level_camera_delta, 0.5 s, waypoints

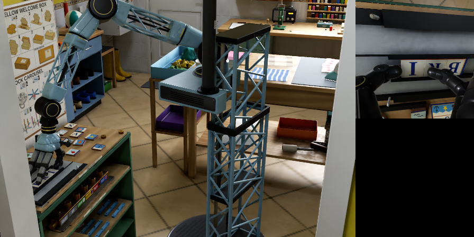R -541 947 1644, -5 99 -12, -34 -13 -93, 49, tips 0 -37 158, 30 122 159, 0 35 161, -30 123 159. Base. Camera 978, 0 40 92, 100 1 0

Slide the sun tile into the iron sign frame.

R500474507500500500499t500501500i500502498m500500500r500503498 B500500500
